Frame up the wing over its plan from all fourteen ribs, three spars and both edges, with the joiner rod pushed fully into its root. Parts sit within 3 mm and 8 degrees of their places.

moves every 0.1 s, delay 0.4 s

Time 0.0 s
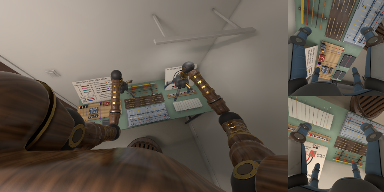C560 R577688375500600500403500526195t500390679i609500679m500609679r391500679e622633282 L447706373500600500597500474196t500610679i610500679m500390679r390500679e444670275

R500499499 L500499499
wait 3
Le505499503
hold
hold
Le505500503
hold
hold
Le506499503
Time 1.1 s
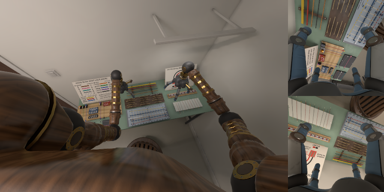C560 R577688375500600500403500526195t500390679i609500679m500609679r391500679e622633282 L447706373500600500597500474196t500610679i610500679m500390679r390500679e445670274

hold
Le507499503
hold
Le507499503
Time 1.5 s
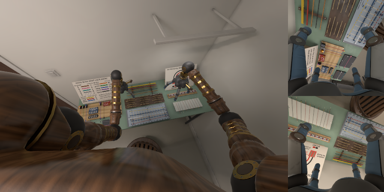C560 R577688375500600500403500526195t500390679i609500679m500609679r391500679e622633282 L447706373500600500597500474196t500610679i610500679m500390679r390500679e446670274

hold
Le508499503
hold
Le509499503
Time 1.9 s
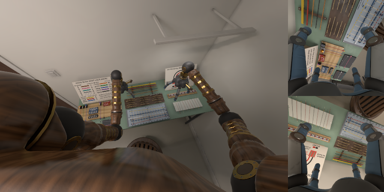C560 R577688375500600500403500526195t500390679i609500679m500609679r391500679e622633282 L447706373500600500597500474196t500610679i610500679m500390679r390500679e448669274

hold
Le510499503
Le512499503
Le513498503
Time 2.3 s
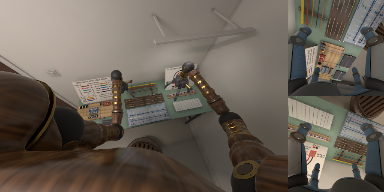C560 R577688375500600500403500526195t500390679i609500679m500609679r391500679e622633282 L447706374500600500597500474196t500610679i610500679m500390679r390500679e450669274

Le513498504
Le514498504
Le515498504
Le516497504
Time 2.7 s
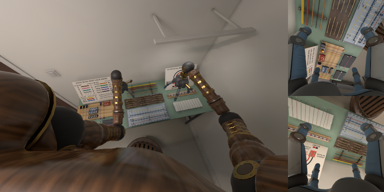C560 R577688375500600500403500526195t500390679i609500679m500609679r391500679e622633282 L447706373500600500597500474196t500610679i610500679m500390679r390500679e453669275

Le518496504
Le520496504
Le521495505
Le522494506
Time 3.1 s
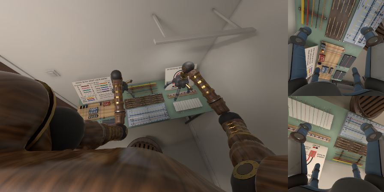C560 R577688375500600500403500526195t500390679i609500679m500609679r391500679e622633282 L447706374500600500597500474196t500610679i610500679m500390679r390500679e458669275

Le524493506
Le525493507
Le526492507
Le526491508
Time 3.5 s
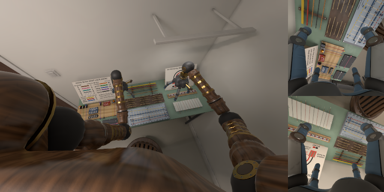C560 R577688375500600500403500526195t500390679i609500679m500609679r391500679e622633282 L447706373500600500597499474196t500610679i610500679m500390679r390500679e464667275

L499499499e526490508
Le525489509
Le525488509
Le525487510
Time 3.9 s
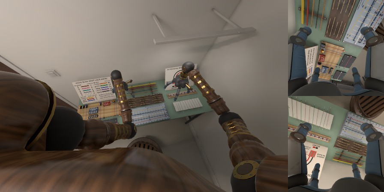C560 R577688375500600500403500526195t500390679i609500679m500609679r391500679e622633282 L446706373501600500597499474196t500610679i610500679m500390679r390500679e474665277

Le525487510
Le525486511
Le524485511
Le523484512
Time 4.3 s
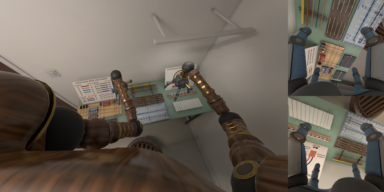C560 R577688375500600500403500526195t500390679i609500679m500609679r391500679e622633282 L446706374501600500597499474196t500610679i610500679m500390679r390500679e484660280

Le523483512
Le522482513
Le521481513
Le520480514
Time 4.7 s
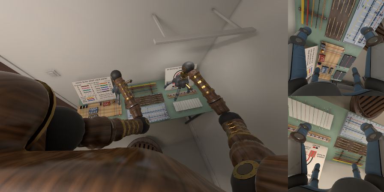C560 R577688375500600500403500526195t500390679i609500679m500609679r391500679e622633282 L446706374501600500597499474196t500610679i610500679m500390679r390500679e495654283

Le520479514
L499500498e519479515
Le518478515
L498499499e513482514
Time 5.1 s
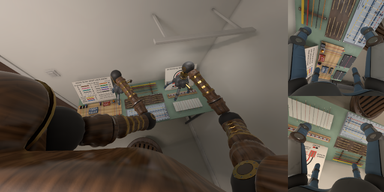C560 R577688375500600500403500526195t500390679i609500679m500609679r391500679e622633282 L446706373501600500597499474196t500610679i610500679m500390679r390500679e505647288

L494498498500500500500e505491510
L488497495501501499500
L480495493501503498500
L471494491501503497500
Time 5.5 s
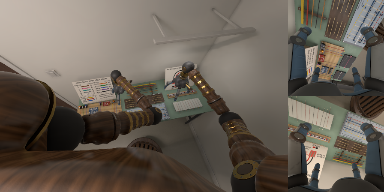C560 R577688375500600500403500526195t500390679i609500679m500609679r391500679e622633282 L446706373501600500597499474196t500610679i610500679m500390679r390500679e513638294

L462493489502504496500e482504519
L454493487503505496500e478504524
L449494485504506495500e469509525
L447496484504506494500
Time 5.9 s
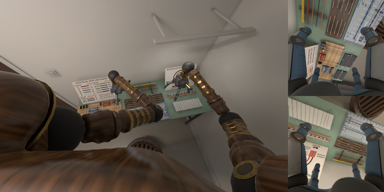C560 R577688375500600500403500526195t500390679i609500679m500609679r391500679e621633282 L442705372502600501596498472196t500610679i610500679m500390679r390500679e513636297

L445498484503506494500
L445501484503506495500
L446505483504506495500
L447508483504506495500
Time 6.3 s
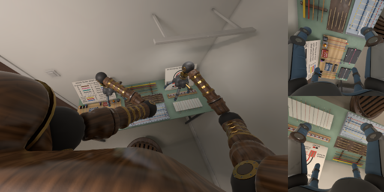C560 R577688375500600500403500526195t500390679i609500679m500609679r391500679e622633282 L423702367509600505593494464196t500610679i610500679m500390679r390500679e503640306

L449511484504506495500
L452513485504505495500
L454514486504505495500e453504511
L457514487504505496500
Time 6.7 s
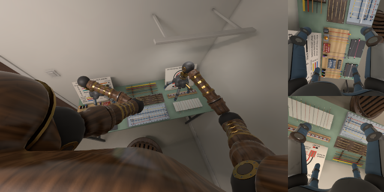C560 R577688375500600500403500526195t500390679i609500679m500609679r391500679e622633281 L400703361518598508588488455196t500610679i610500679m500390679r390500679e482647314

L465513489503503497500
L473510491502502499500
L483506494502502500500
L491503496
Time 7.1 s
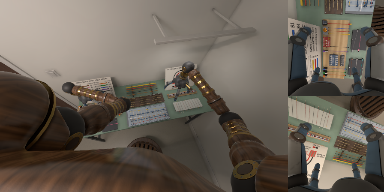C560 R577688375500600500403500526195t500390679i609500679m500609679r391500679e622633282 L379708355527596511582482446196t500610679i610500679m500390679r390500679e459650319

L497500498
L500499499
L501499499500500500500
L500499499
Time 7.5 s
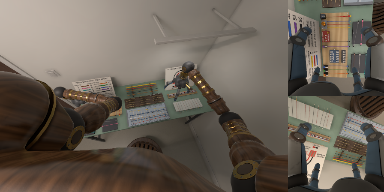C560 R577688375500600500403500526195t500390679i609500679m500609679r391500679e623633282 L367713351532594512579481442196t500610679i610500679m500390679r390500679e446651320

hold
R500499498
hold
hold
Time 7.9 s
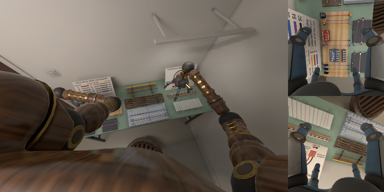C560 R577688375500600500403500526195t500390679i609500679m500609679r391500679e622633282 L366713351532594513579481441196t500610679i610500679m500390679r390500679e445651320

Re500502503 L501498499e502502503
Le502504504
Re501504504 Le501505505
Re501504505 Le502502509
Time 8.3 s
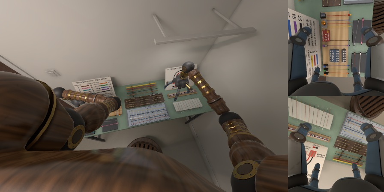C560 R577688375500600500403500526195t500390679i609500679m500609679r391500679e623633282 L365713351532594512579481441196t500610679i610500679m500390679r390500679e445651320

Re501505505 Le503499515
Re501506505 Le504497519
Re501507505 Le503497520
Re501508506 Le503497520
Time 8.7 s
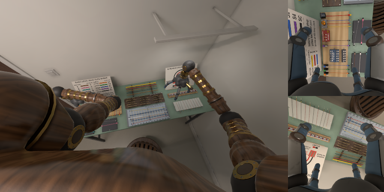C560 R577685375500600500403500526195t500390679i609500679m500609679r391500679e623631282 L366710351532594512579481441196t500610679i610500679m500390679r390500679e445650321

Re501509506 Le503497520
R501498498e502509507 Le502498520
Re502510507 Le502498520
Re502510508 Le502498520
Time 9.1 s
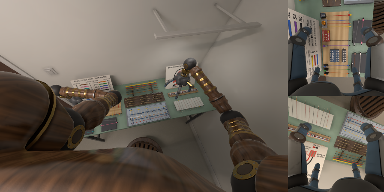C560 R577680375500600500403500526195t500390679i609500679m500609679r391500679e624630283 L365705351532594513579481441196t500610679i610500679m500390679r390500679e446644328

Re501511508 Le501499519
R500499499e501511508 L501498499e501499518
Re501510509 Le501498517
Re501510508 Le500498517
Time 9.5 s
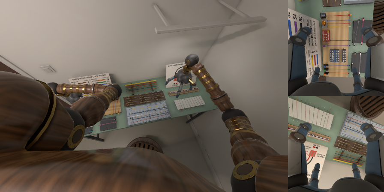C560 R577672375500600500403500526195t500390679i609500679m500609679r391500679e625627285 L365698351532594513579481441196t500610679i610500679m500390679r390500679e447636337

Re501511508 Le500498516
Re501510508 Le500498515
Re501509508 Le500498514
Re501509508 Le500500512
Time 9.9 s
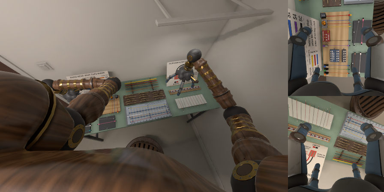C560 R577664375500600500403500526195t500390679i609500679m500609679r391500679e626623287 L366689351532594513579481441196t500610679i610500679m500390679r390500679e447627345

Re503508508 Le500501511
Re505505509 Le500501511
Re506503509 Le500501511
Re507502509 Le500501510
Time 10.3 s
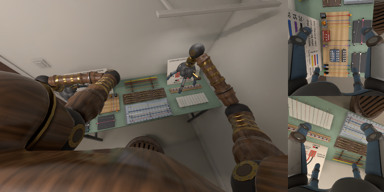C560 R577655375500600500403500526195t500390679i609500679m500609679r391500679e627620290 L366680351532594513579481441196t500610679i610500679m500390679r390500679e446617351

Re507501508 Le500501510
Re507501508 Le500501509
Re506501508 Le500501508
Re505502507 Le500502508
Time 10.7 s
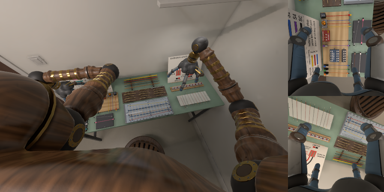C560 R577646375500600500403500526195t500390679i609500679m500609679r391500679e629614293 L366671351532594513579481441196t500610679i610500679m500390679r390500679e446609356

Re505502507 Le500502507
Re505502507 Le500502507
Re504502507 Le500502506
R501500499e503502506 L501500498e500503505
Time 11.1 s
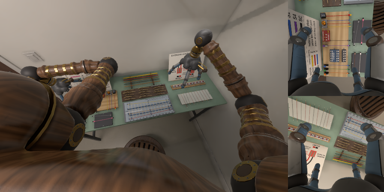C560 R577637375500600500403500526195t500390679i609500679m500609679r391500679e633606295 L366662351532594513579481441196t500610679i610500679m500390679r390500679e445600360

Re503502506 Le501503505
Re502503506 Le501503505
Re502503505 L500499499e501503504
Re501501504 Le501501503
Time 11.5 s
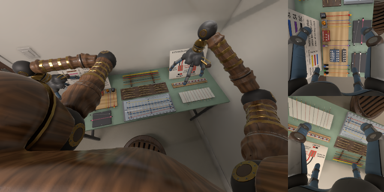C560 R577628375500600500403500526195t500390679i609500679m500609679r391500679e635598298 L365653351532594513579481441196t500610679i610500679m500390679r390500679e444592363

Re501501503 Le501501502
Re501501503 Le502501502
Re500501503 Le502502502
Re500501503 Le502502501
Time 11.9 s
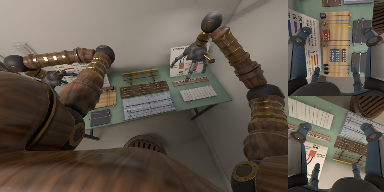C560 R577620375500600500403500526195t500390679i609500679m500609679r391500679e637591300 L365645351532594513579481441196t500610679i610500679m500390679r390500679e444586365

hold
Re500501502 L501500499e502501501
hold
hold
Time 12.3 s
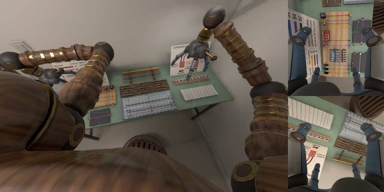C560 R577616375500600500403500526195t500390679i609500679m500609679r391500679e638587301 L365641351532594513579481441196t500610679i610500679m500390679r390500679e443582366

hold
hold
hold
hold
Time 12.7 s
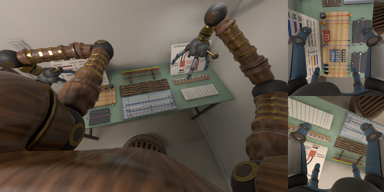C560 R577614375500600500403500526195t500390679i609500679m500609679r391500679e638585301 L366639351532594513579481441196t500610679i610500679m500390679r390500679e443580366

Ri505500498r495500498
Ri515500494r485500494
Ri526500487r474500487
Ri530500482r470500482
Ri523500484r477500484
Ri512500490r488500490
hold
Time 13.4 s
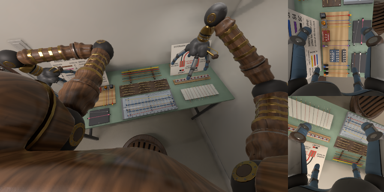C560 R577614375500600500403500526195t500390679i614500677m500609679r386500677e638585301 L366639351532594513579481441196t500610679i610500679m500390679r390500679e443580366

Ri502500498r498500498
R500500498
R498501496500501500500e500499500
R496503493500502500500e502496499
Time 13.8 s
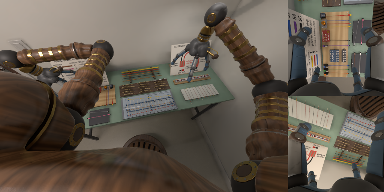C560 R577614375500600500403500526195t500390679i644500659m500609679r356500659e638585301 L366639351532594513579481441196t500610679i610500679m500390679r390500679e443580366

R490506487500505500500e507490496
R484509480500508500500e510483495
R478513473500511500500e512477494
R473517467500513501500e512471494
